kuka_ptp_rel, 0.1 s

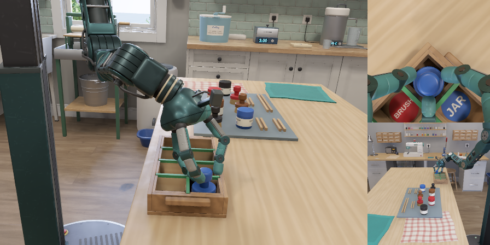R joints 84 35 67 52 -70 87, 246 -593 948, 21 -46 -86, -97 3 -25, 36, tips 0 -26 153, 23 13 152, -23 13 152. Torso joints 734. Base. Camera 35 -1094 1251, 30 89 -35, 95 -30 4

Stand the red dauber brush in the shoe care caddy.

PTP_REL {A1 -0.44, A2 -0.83, A3 3.94, A4 -0.46, A5 -2.23, A6 1.90}
GRIP(44.1)
SET_thumb({thumb_x 0.0, thumb_y -3.9, thumb_z 0.0})
SET_index({index_x 3.7, index_y 2.1, index_z 1.0})
SET_middle({middle_x -2.3, middle_y 1.3, middle_z -0.6})
